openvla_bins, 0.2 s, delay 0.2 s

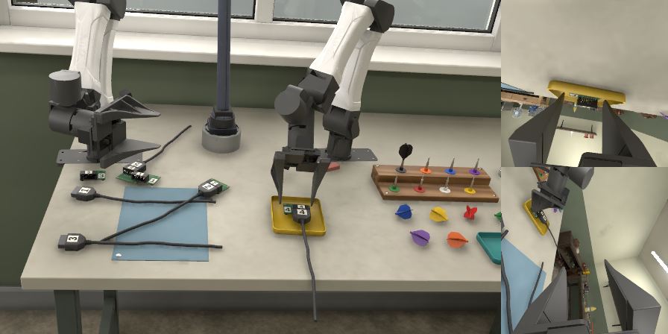R -189 -73 1161, 93 23 -27, 7 -87 -48, 66. L 100 71 1287, -6 94 -33, 100 8 4, 66. Camera 1500, 8 -87 -49

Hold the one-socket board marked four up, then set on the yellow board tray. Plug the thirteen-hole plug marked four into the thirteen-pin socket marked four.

128 128 128 128 128 128 224 132 104 120 127 128 129 222
